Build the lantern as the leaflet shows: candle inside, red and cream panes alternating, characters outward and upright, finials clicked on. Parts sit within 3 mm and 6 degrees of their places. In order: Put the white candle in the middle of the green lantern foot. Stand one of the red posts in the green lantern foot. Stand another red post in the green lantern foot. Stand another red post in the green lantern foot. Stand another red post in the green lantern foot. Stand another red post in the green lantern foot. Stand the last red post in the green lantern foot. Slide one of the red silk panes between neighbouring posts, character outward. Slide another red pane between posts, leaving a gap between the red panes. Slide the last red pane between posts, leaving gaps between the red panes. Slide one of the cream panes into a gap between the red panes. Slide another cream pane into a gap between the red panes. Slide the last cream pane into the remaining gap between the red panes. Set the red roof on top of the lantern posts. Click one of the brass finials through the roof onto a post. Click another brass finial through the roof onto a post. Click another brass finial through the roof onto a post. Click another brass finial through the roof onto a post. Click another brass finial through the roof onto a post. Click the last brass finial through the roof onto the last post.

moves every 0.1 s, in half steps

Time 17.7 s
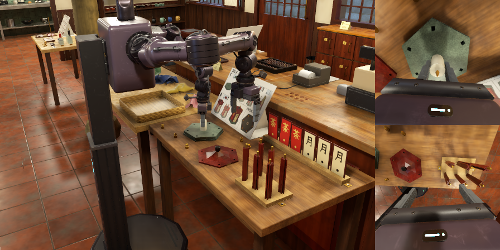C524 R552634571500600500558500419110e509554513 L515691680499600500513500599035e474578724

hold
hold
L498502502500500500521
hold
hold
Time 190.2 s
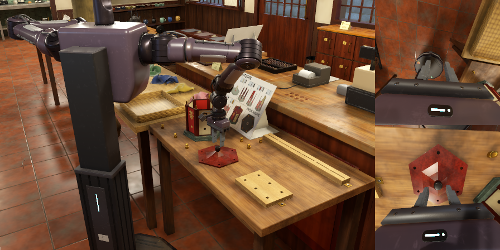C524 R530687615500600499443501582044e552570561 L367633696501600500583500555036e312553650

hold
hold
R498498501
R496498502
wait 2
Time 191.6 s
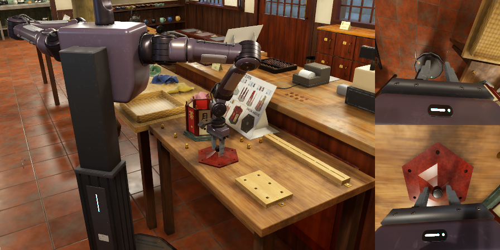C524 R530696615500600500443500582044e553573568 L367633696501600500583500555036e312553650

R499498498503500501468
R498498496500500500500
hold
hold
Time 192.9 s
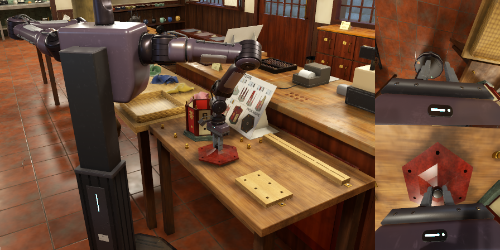C524 R530692615500600500443500582025e553572565 L367633696501600500583500555036e312553650

R499486498
R500494500
hold
hold
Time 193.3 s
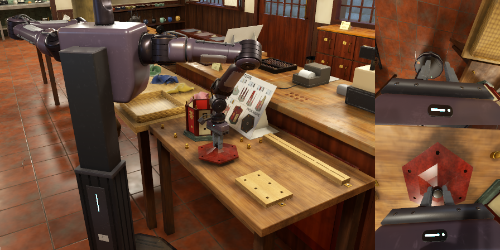C524 R530691615500600500443500582025e553571564 L367633696501600500583500555036e312553650

R490478503500502500500
R482454509500504500500
R472434516500506500500
R468422521500508500500
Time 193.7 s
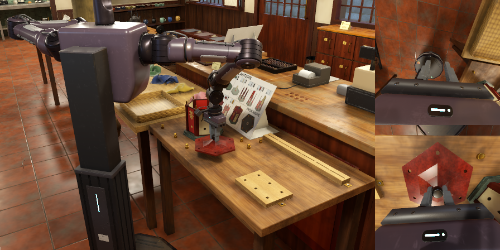C524 R525680618500600500446500584025e553570562 L368633696501600500583500555036e312553650

R465416525500508500500
R467412528500506500500
R468410530500506500500
R470410533498508501500
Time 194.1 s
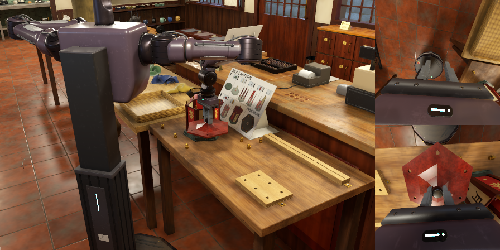C524 R518660624500600500451500587025e553567563 L367633696501600500583500555036e312553650

R472412537498510501500
R472416541500510500500
R474430554500510500500e496464567
R478446567500512500500e494450580
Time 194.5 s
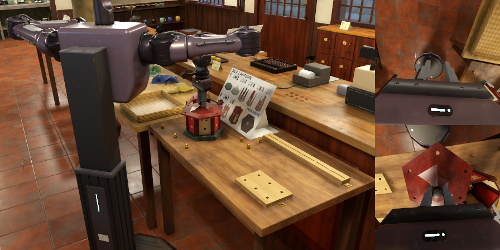C524 R513644636500600500458500591025e553562574 L367633696501600500583500555036e312553650

R490468582500514500500e487446583
R500488592500516500500e478446588
R509496596500516500500e471448584
R517500595502516499500e467466580
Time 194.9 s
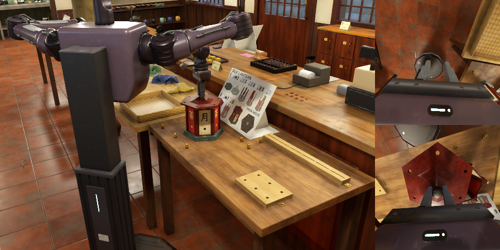C524 R513641657499600499470501595025e548550593 L367633697501600500583500555036e312553650

R519502594502518499500e470488572
R514502589503516501500e465496572
R506502578503514501500
R500504561502512499500
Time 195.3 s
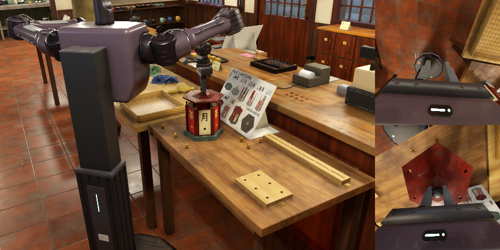C524 R516642676499600500482500598025e541548608 L367633696501600500583500555036e312553650

R496514536
R497518515502502499500
R500514500
hold
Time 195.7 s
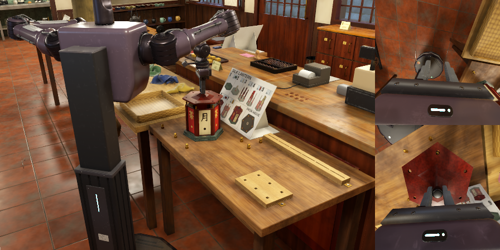C524 R515646680500600500484500599025e538550613 L367633696501600500583500555036e311553649

hold
hold
R499506498
R502512499
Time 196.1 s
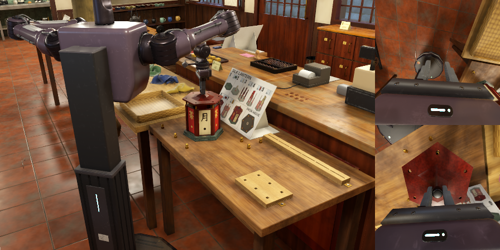C524 R515647680500600500483500599025e538551613 L367633696501600500583500555036e312553649

R501512497
R501508497
R501508497
R501510497
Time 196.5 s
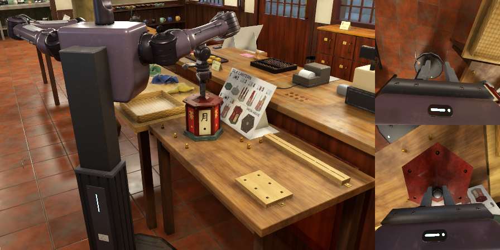C524 R516650680500600500483500599025e538552614 L367633696501600500583500555036e312553649

R500512496
R501514497
R501512497
R499508498
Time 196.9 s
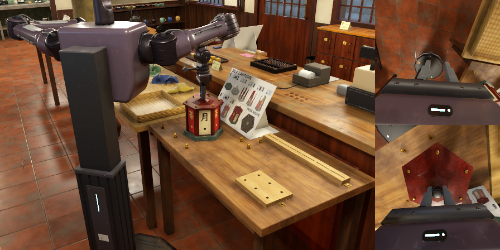C524 R516653680500600500483500599025e538554615 L367633696501600500583500555036e312553649

R498504496
hold
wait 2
R501502497500500500519
hold
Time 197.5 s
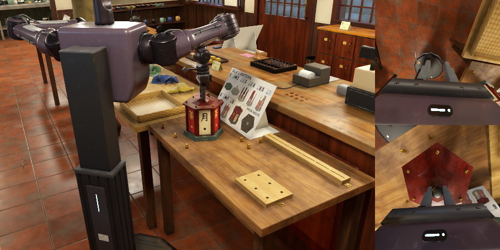C524 R516653680500600500484500599025e538554615 L367633696501600500583500555036e312553650

hold
hold
hold
hold
hold
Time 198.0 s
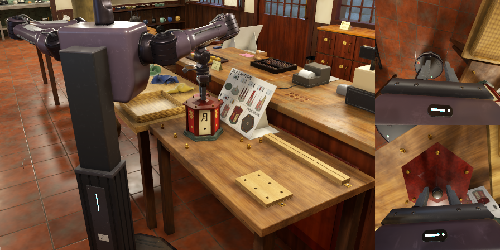C524 R515653680500600500483500599044e538554615 L367633696501600500583500555036e312553650

hold
hold
hold
R503498496
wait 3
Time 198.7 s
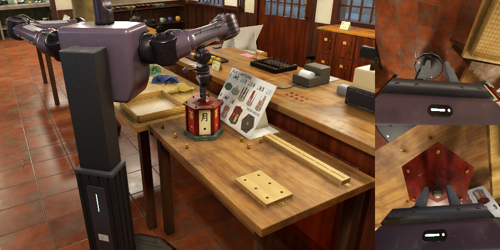C524 R516653680500600500483500599044e538554615 L367633696501600500583500555036e312553650

R501476497
R499454498500498500500
R494454496500490500500
R490466494500480500500
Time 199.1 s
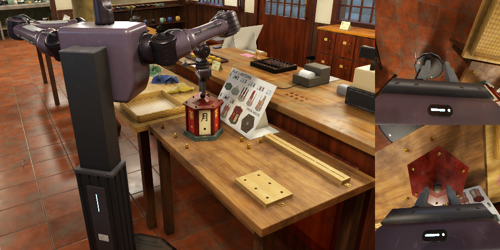C524 R515645679500600500478500598044e539551613 L367633696501600500583500555036e312553650

R486478494500470500500
R485488492500466500500e490484507
R485492492500464500500
R482494491500464500500
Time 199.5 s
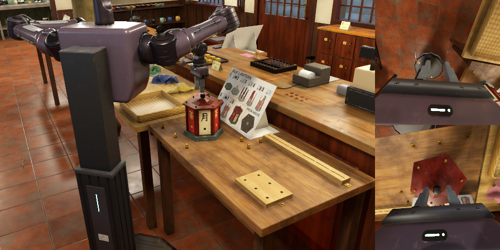C524 R512643678500600500456500590044e538547613 L367633696501600500583500555036e312553650

R482496491500464500500
R482498491501464502500
R482498491499464503500
R484498490496464502500
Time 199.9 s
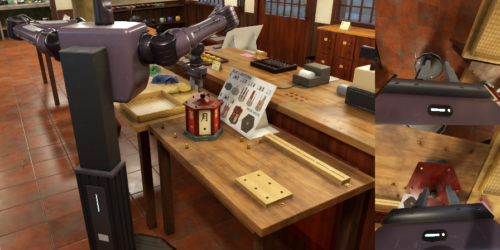C524 R508642677499600500433499574044e537546614 L367633696501600500583500555036e312553650

R484498490496464502500
R482500491497464504500
R482500491497466504500
R484500490498466501500
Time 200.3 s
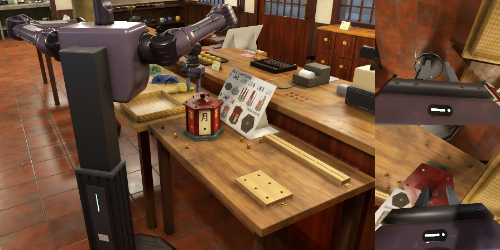C524 R503642676498600496413500550044e535545615 L367633696501600500583500555036e312553650

R484500490498464501500e486486512
R483500489496464502500
R483500489496464502500
R486502489496464502500
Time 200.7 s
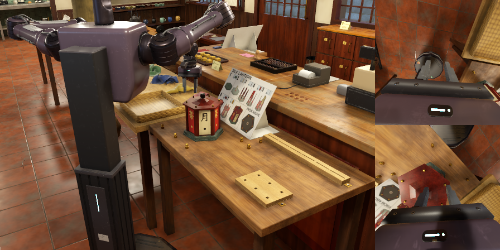C524 R499643674498600493403500523044e533543618 L367633696501600500583500555036e312553650

R484502490496466502500
R484502490496466500488
R484502490496464500500
R486502489497464499500
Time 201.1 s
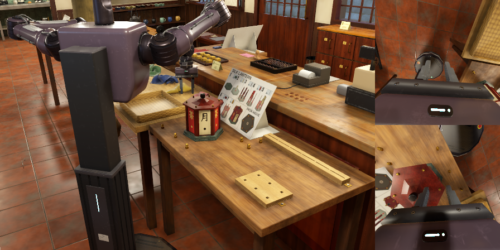C524 R495644672500599490400500496044e529542621 L367633696501600500583500555036e312553650

R486502489497464499500
R485502492496466500500
R485502492496466500500
R486504489497464499500
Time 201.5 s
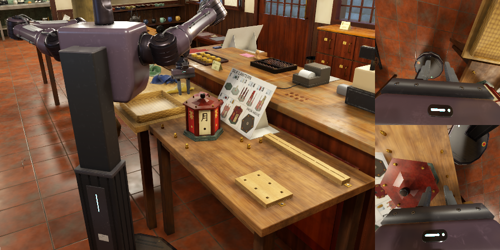C524 R492644671504599487405500469032e526540624 L367633696501600500583500555036e312553650

R484504490497464499500
R485504492497466499500e473492518
R485504492497466499500e471490517
R485504492496464497500
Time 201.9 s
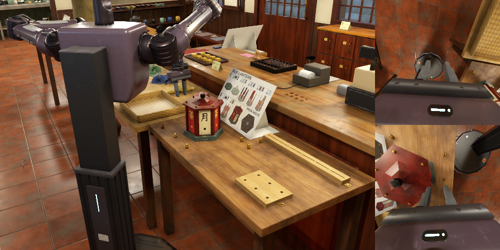C524 R488646670509599487417500444032e521538627 L367633696501600500583500555036e312553650

R486504494496464497500
R486506494496466497500
R487510493497466499500
R486512494499466498500e483510515
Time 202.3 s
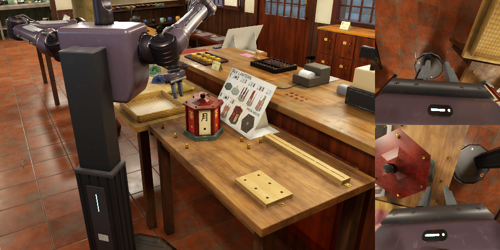C524 R485648669514598487435499424032e515537630 L367633696501600500583500555036e312553650

R485516497499464498500e489520517
R485520497499464498500
R485528497500466500500
R483540498501466502500e491534518
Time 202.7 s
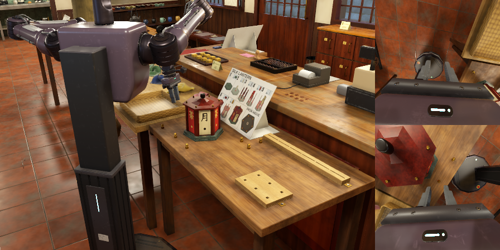C524 R481653669518598491459499409032e512540633 L367633696501600500583500555036e312553650

R484564499501468502500e490552523
R488586499502472499500e481562528
R490598498502476499500e480574526
R490600498501480502500e488584520
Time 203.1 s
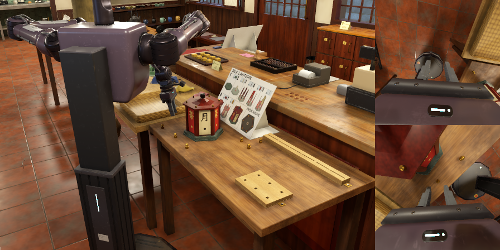C524 R478673669519598495479499402032e509554638 L367633696501600500583500555036e312553650

R493592499501486502500e490586512 Le505494504
R495582498502490499500e495586503
R498564496502494499500e501576497 Le505502506
R501544497e502554495
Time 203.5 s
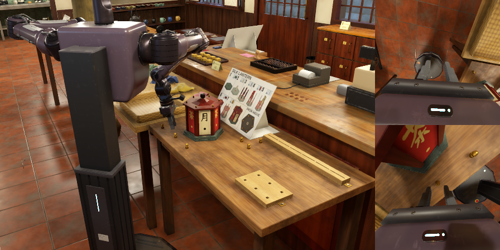C524 R477690669520598497485500401032e508572640 L367633696501600500583500555036e312552650

R501522497e504530494
Re503512496
hold
hold
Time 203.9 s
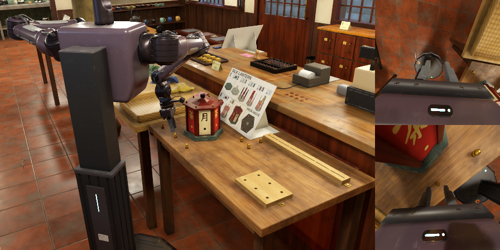C524 R477692669520598497485500401032e509576639 L367633696501600500583500555036e312553650

hold
hold
R505516497
R510532497e501534493
R510536497e503538489
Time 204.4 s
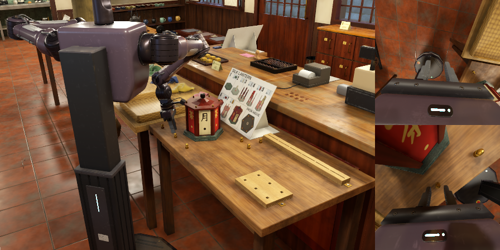C524 R477695669520598497485500401032e509579638 L367633696501600500583499555036e312552650

R509530495e497528495
R504516495e494512501
hold
hold
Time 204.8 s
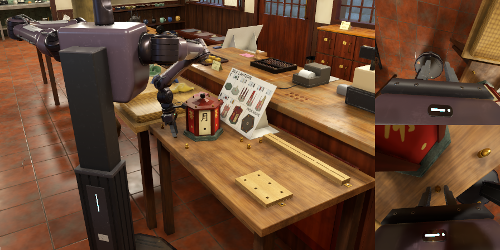C524 R479700669520598497485500401032e509582637 L367633696501600500583500555036e312553650

R501498497500500500474
hold
hold
hold
hold
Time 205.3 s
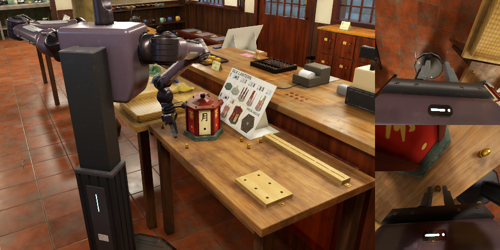C524 R479700669520598497485500401025e509582637 L367633696501600500583500555036e312553650

hold
hold
hold
R501498497
R501488497
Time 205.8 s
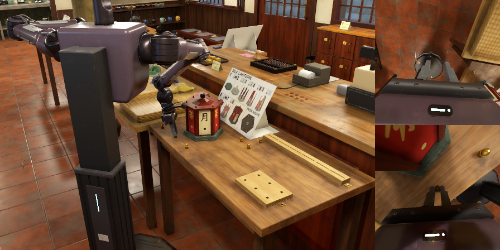C524 R478699669520598497485500401014e509582637 L367633696501600500583500555036e312553650

R502478499
R501476497
R501478497
hold
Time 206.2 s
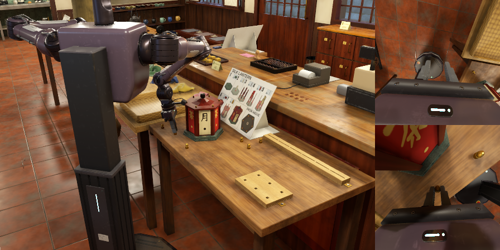C524 R478695669520598497485500401014e511580637 L367633696501600500583500555036e312553650

hold
hold
R501498497
R501494497
R502474499
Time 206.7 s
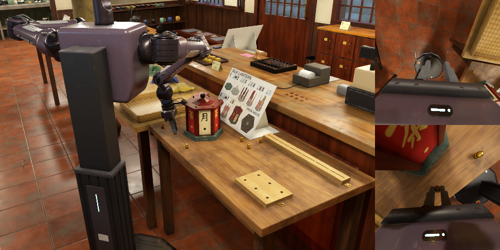C524 R478694669520598497485500401014e511579637 L367633696501600500583500555036e312553650

R504450498
R504426498
R504410500
R508402503
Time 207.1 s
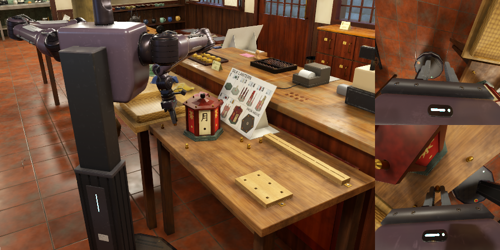C524 R479679669520598497485500401014e515570636 L367633696501600500583500555036e312553650

R513400503
R519398506498502501500e510416488
R523402510498504501500e498398488
R532412515500504500500e499422485
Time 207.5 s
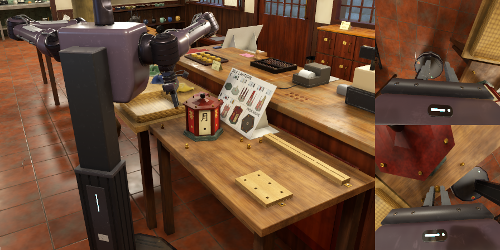C524 R483657671519598497484500401014e519552633 L367633696501600500583500555036e312553650

R544426520499504498500e500436482
R551452525499504498500e498458488
R550476526500506500500e503482492
R536500517
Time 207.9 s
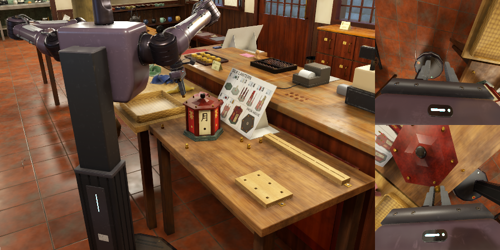C524 R491646676520598496481499402014e520542629 L367633696501600500583499555036e312552650

R519516506
R506514499
hold
hold
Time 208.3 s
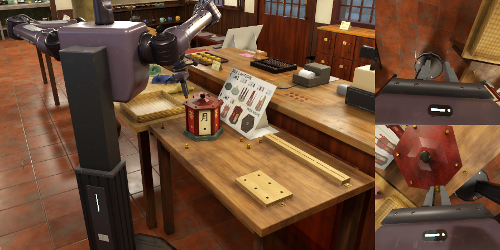C524 R495648678520598495480499402014e520543629 L367633696501600500583500555036e312553649

hold
R503508496
R503516496
R501516497
